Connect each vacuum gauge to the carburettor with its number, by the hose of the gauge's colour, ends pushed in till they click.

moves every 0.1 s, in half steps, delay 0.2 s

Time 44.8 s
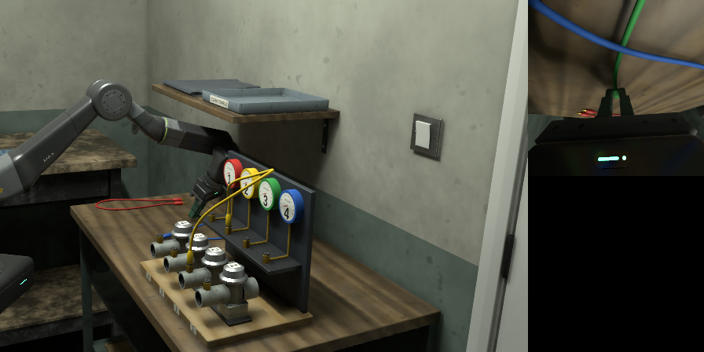C515 R452656698455585526452502412012e401562653

R404496515499470498500
R407492503503470495500
R414486480505470488500
R425484460505470484500
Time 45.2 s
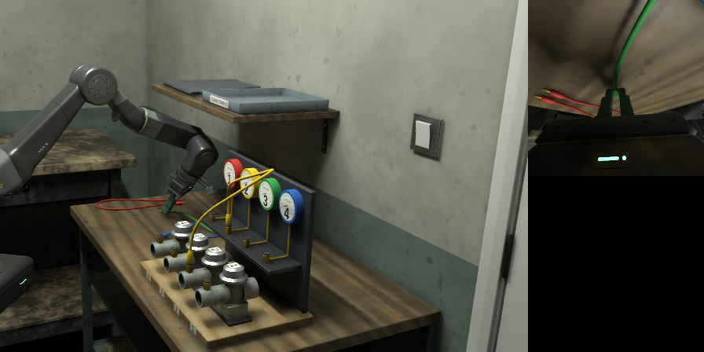C515 R430656703451586514475501403012e389554659

R429482446505470482500
R432482441505470482500
R432482441505468482500
R432482441505468482500
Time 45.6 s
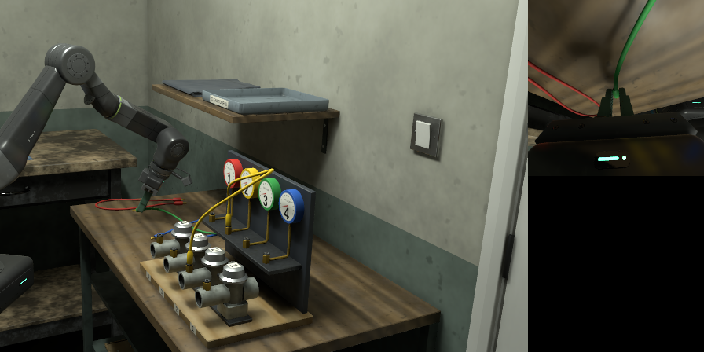C515 R413653696459591507498506400012e375540655

R432482441504468480500
R434480441502468480500
R434480441501468483500
R434482441499468484500
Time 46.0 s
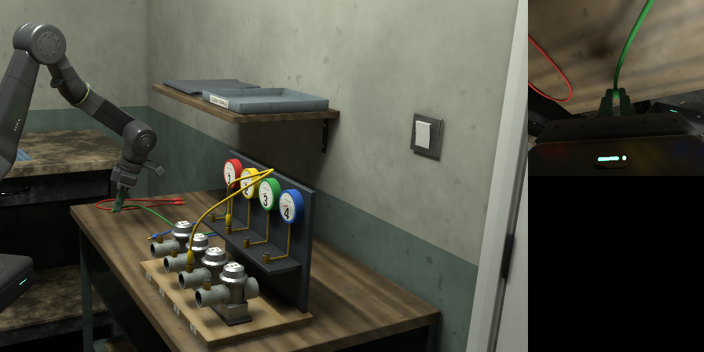C515 R398650683472596502524509403012e359528645

R438482441499470484500
R446480441501472483500
R476480436503478482500
R511480432505486482500
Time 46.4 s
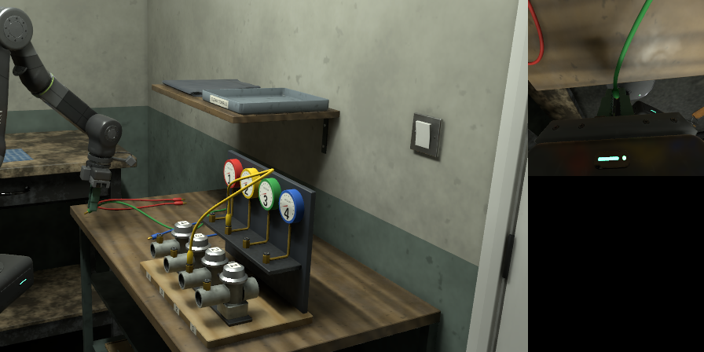C515 R383646670485599497547504412012e343519633

R544478430509494483500
R566478428513498479500
R573478425514500479500
R573476425514502479500
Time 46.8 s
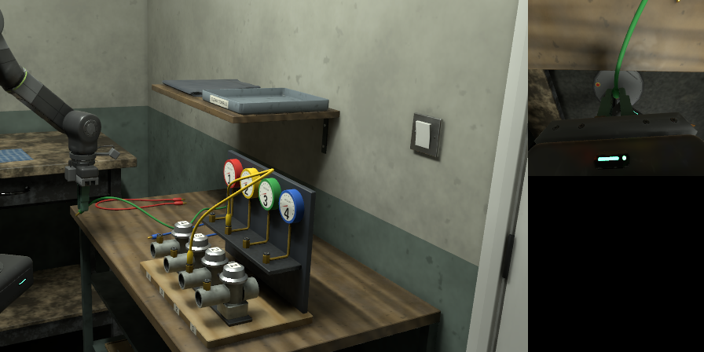C515 R384641656499600501558501418012e334515618

R574474427513502479500
R574476427512500478500
R574476427512500478500
R573474425513502479500
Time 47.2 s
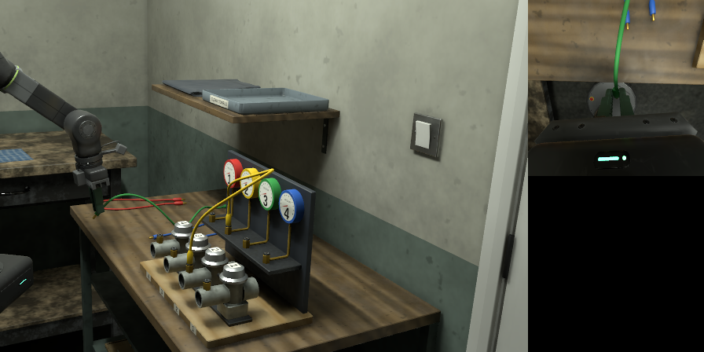C515 R400636640514598512558502418012e329515610

R573474425514502479500
R573476425514502479500
R571476424513504479500
R570476422513504479500
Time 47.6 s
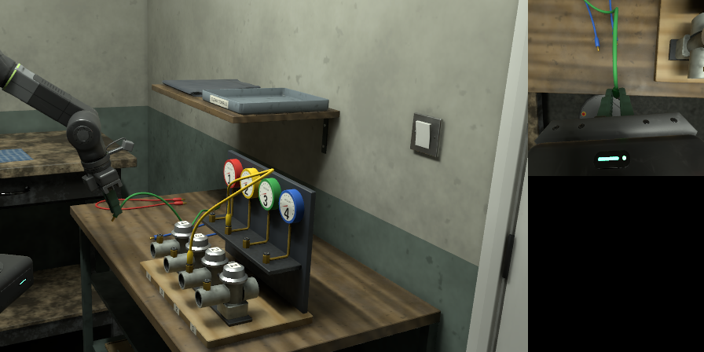C515 R416631623529593522558501419012e329515608

R567474419514506477500
R565476418514506477500
R563476420512506478500
R563476420512506478500
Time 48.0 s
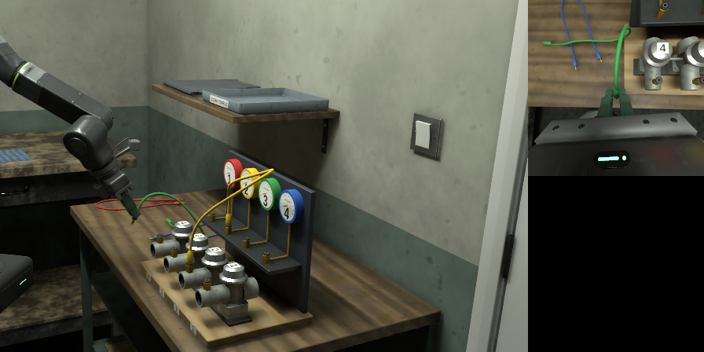C515 R431626606545584530556500417012e336515606

R562474421514506479500
R561474419514506479500
R558480424513506479500
R551488434511504482500
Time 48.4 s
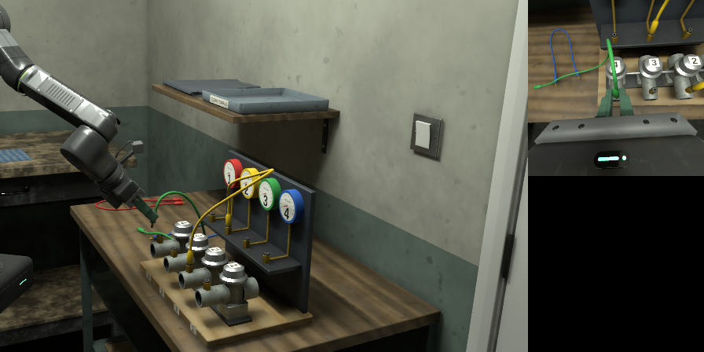C515 R445620588559572536552500415012e347517599

R534506454509504487500
R518524476504502493500
R506526492501502496500
R500518500
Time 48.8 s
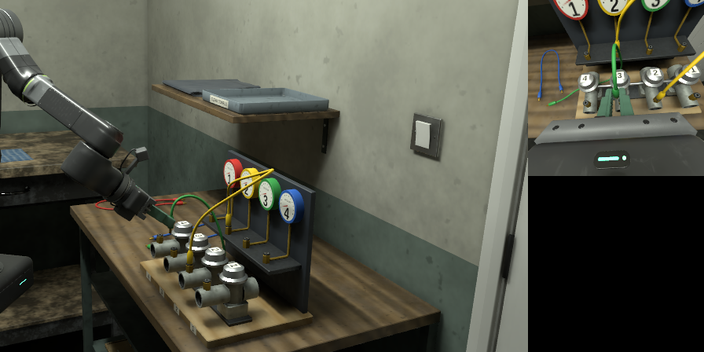C515 R456618573569561539549501413012e357521590

R497510503
hold
R498498501
hold
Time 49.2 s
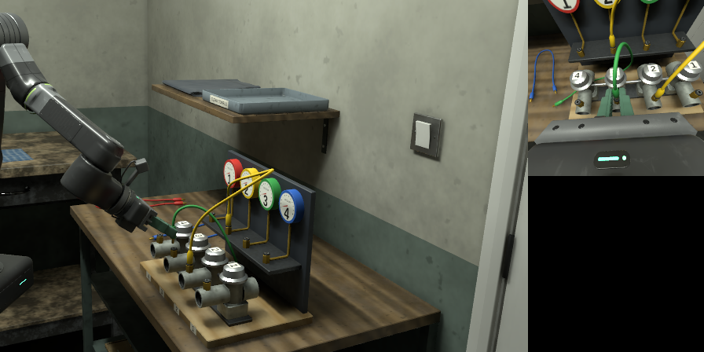C515 R457623572570560539548500412012e360522588

hold
hold
R499500502
R499500504
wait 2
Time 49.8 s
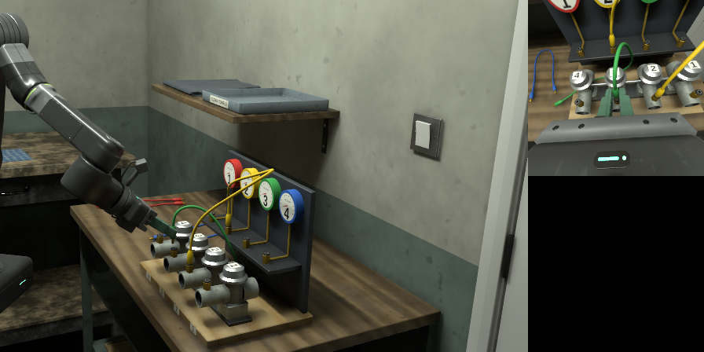C515 R457623572570560539548500412012e360522588

hold
R501506502
R501516504
R501520504
R501518502
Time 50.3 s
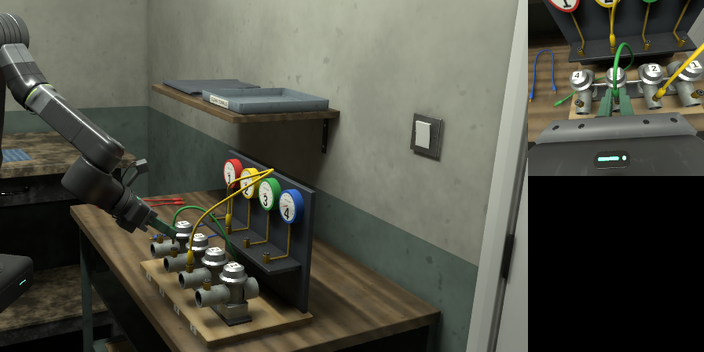C515 R458624572570560539548500412012e361522588

R498510501
hold
hold
R499512502
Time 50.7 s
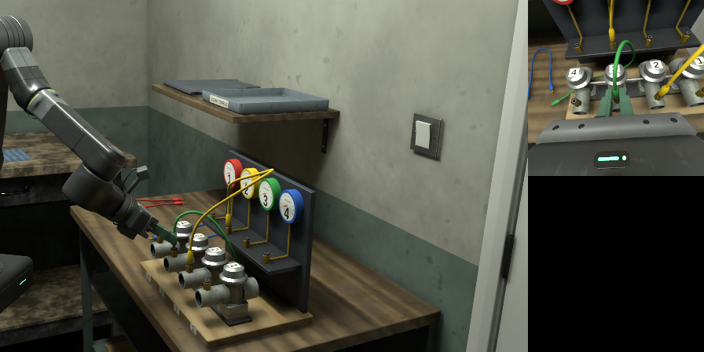C515 R458627573570559539548500412012e363524586

R498518501
R496520501503498497500
R496524501503500497500
R499522502499500502500
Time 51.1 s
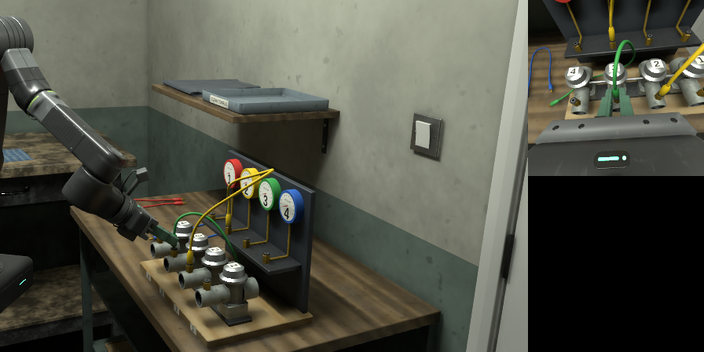C515 R458628573571559539548500412012e363524586

R499514502495498510500
R499514502493500512500
R499514502495500512500
R499506502498500507500
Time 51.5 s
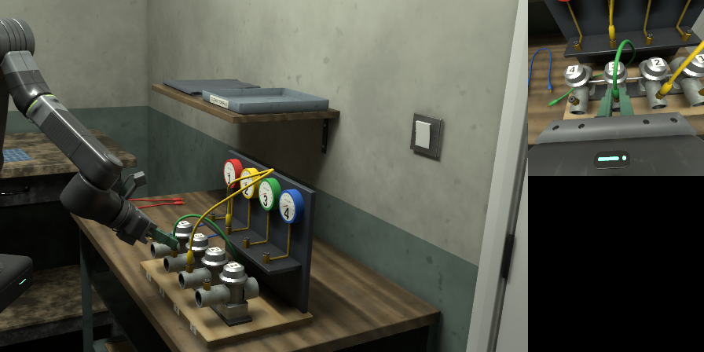C515 R458629573571557540549500413012e365525584

R499500502500500500500
R499498502501500498500
hold
hold
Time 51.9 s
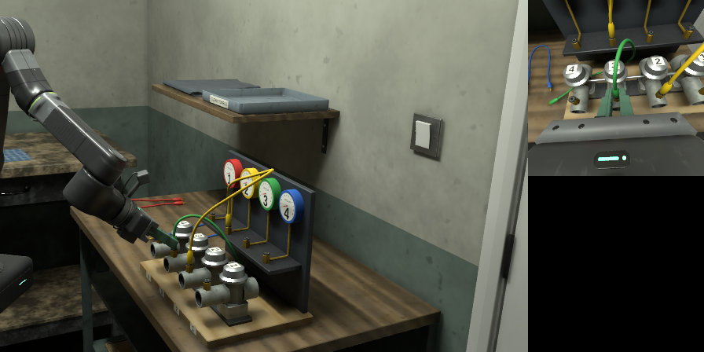C515 R458629573570560539548500413012e364524586

R499498502500500500519
hold
hold
hold
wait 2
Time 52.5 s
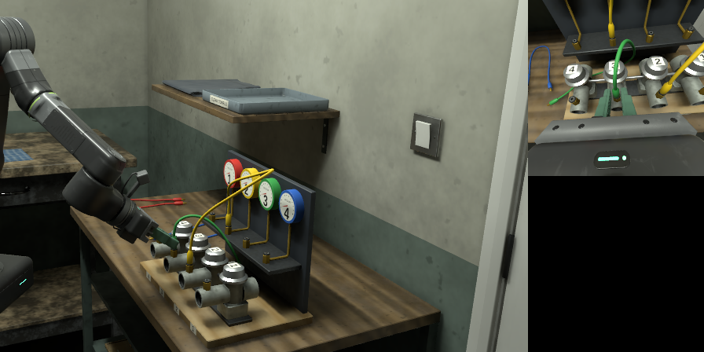C515 R458629573570560539548500413028e364524586

R498498499
R491492497
R481484491
R468470485
R459460483501500502500
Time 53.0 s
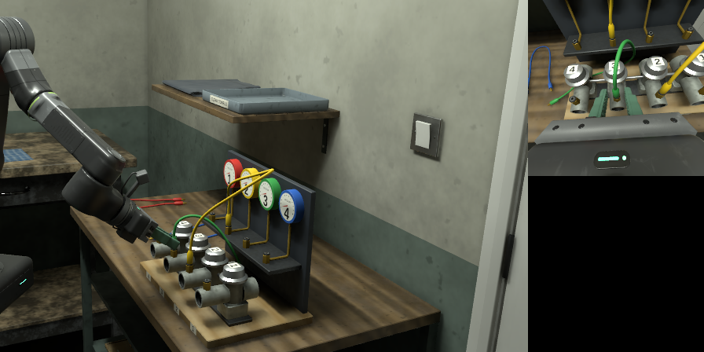C515 R457629572570560539548500413031e363524586

R459462489502502506500
R462472499505504511500
R465494515510508520500
R466514527513512528500
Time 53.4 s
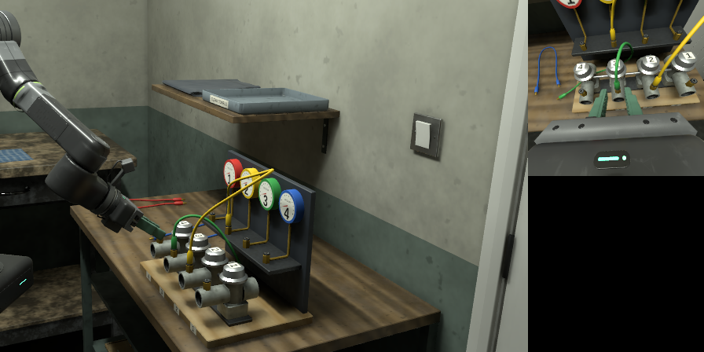C515 R450621569569561539548502412031e355521588

R467524535511514530500
R467524535509514531500
R464524534509514531500
R466524533509516531500
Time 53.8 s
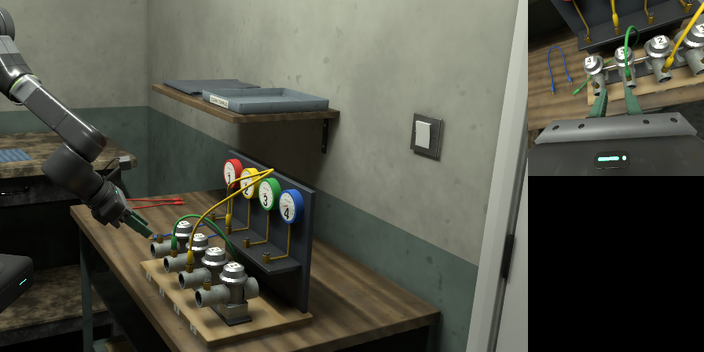C515 R442623574561569539538518409031e351519592

R466524533507518531500
R468522531507518531500
R468522531505518530500
R469522530502520529500
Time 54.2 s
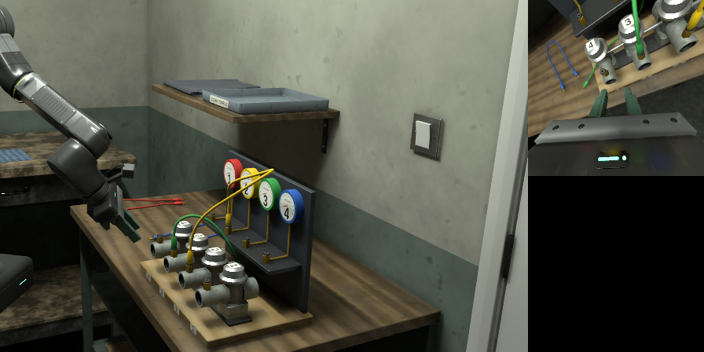C515 R435629581548579538521531407031e349518596

R473522529502520529500
R479520527502520529500
R485520526501522529500
R486518523498522528500
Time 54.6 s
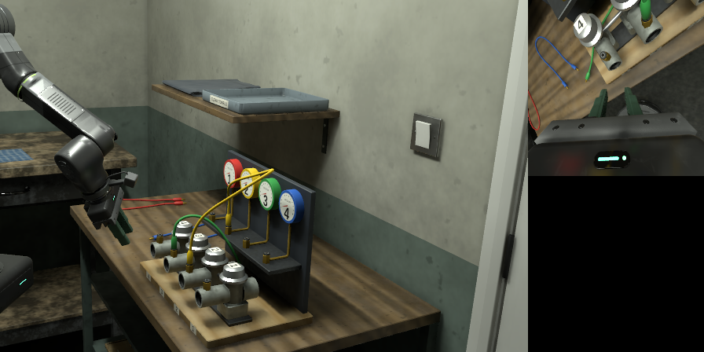C515 R428634588535587534499537407031e349517600

R488516522498522528500
R492514521496524526500
R496512520493524525500
R497510524493524525500
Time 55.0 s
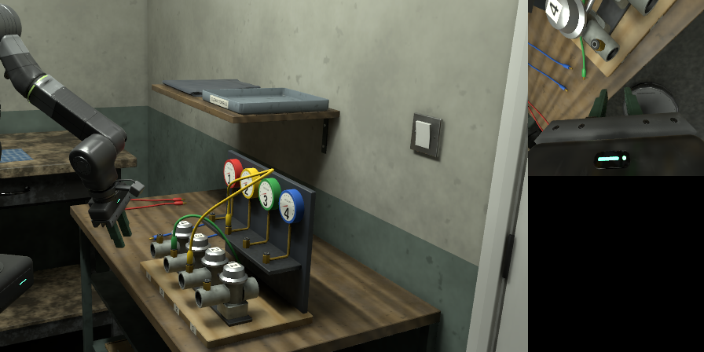C515 R425638593520594529476534409031e352518602

R504506526492524523500
R509502529492524523500
R511500530491524524500
R511500530490524522500
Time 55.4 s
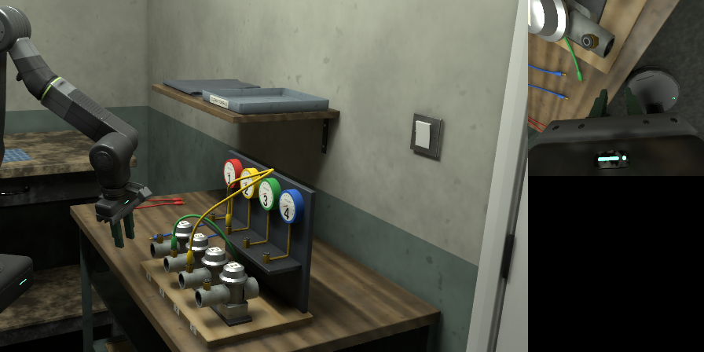C515 R426640598506597521454522414031e356519605

R508508525491522517500
R506516519492516515500
R503520510497508509500
R501522504499504502500
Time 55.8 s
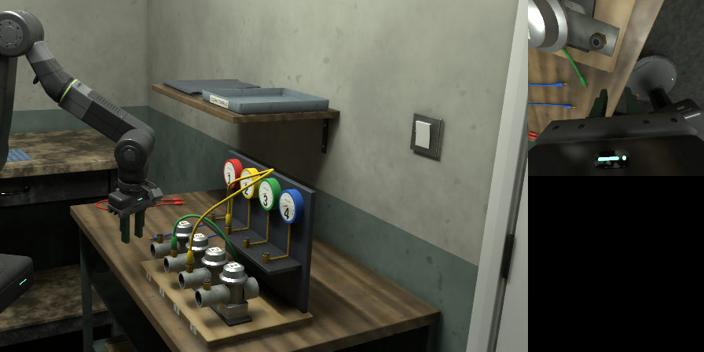C515 R428641604493599514437507423031e363522609

hold
R498502501
hold
hold
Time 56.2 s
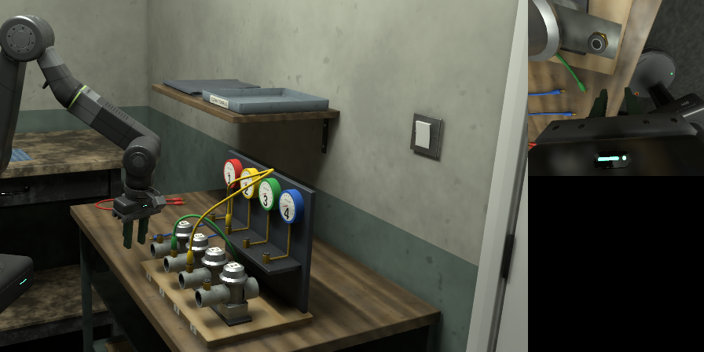C515 R429645606490599512433502426031e368524610

R512506517498504507500
R530512537495508516500
R549518556491510524500
R556522567489512526500
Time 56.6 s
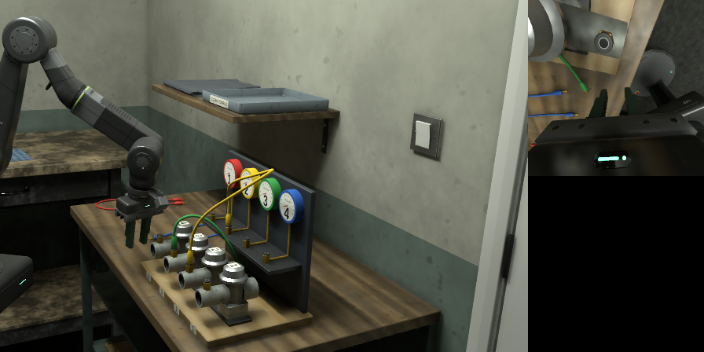C515 R431646608486598512432499427031e370525611

R548520561489512524500
R534514544491510517500
R517506522497504509500
R504500505
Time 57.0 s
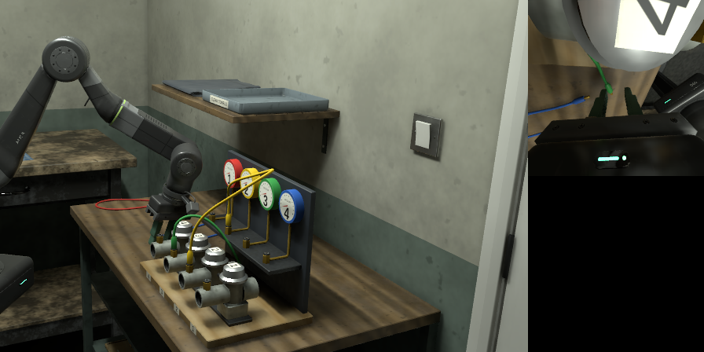C515 R442650621469595505428480434031e387535619

hold
hold
hold
R498498501
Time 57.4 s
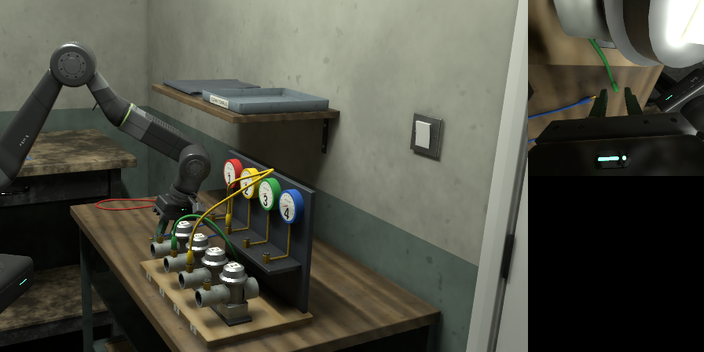C515 R443651623466594505428477435031e390538621

R498500501501496498500
R498500501502490493500
R496504501505482488500
R494506502506476486500
R490516501505478488500
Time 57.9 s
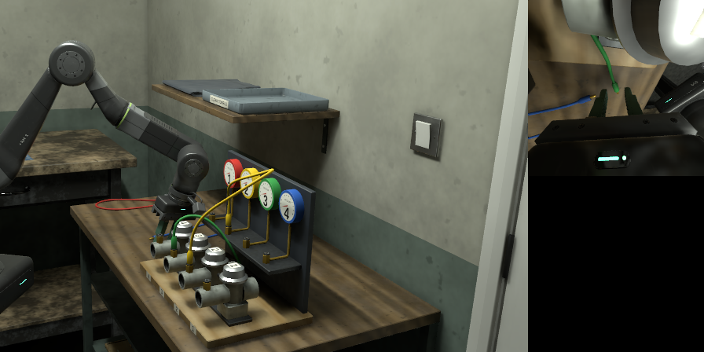C515 R444651624469595505431481431031e389538621

R484530503504486493500
R487532504501492496500
R492524500
R496514499500500500500
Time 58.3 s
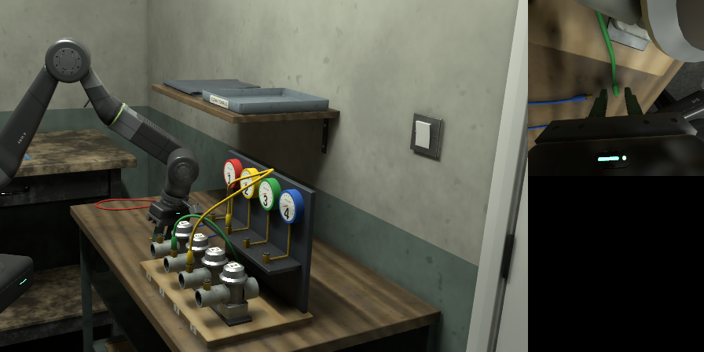C515 R441656624476597504440488421031e387536622

hold
hold
R498498499500500500469
hold
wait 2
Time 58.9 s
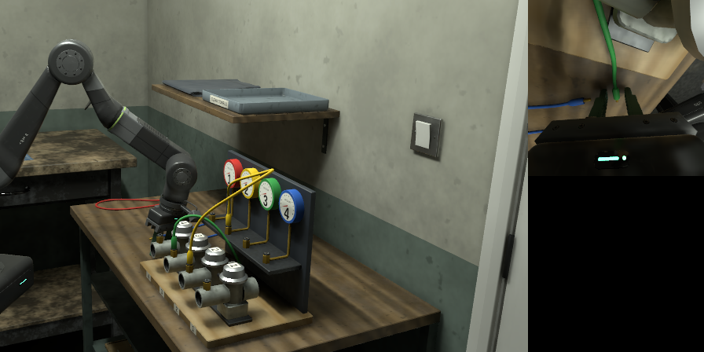C515 R441659624476597503440488421031e388537623

hold
hold
hold
hold
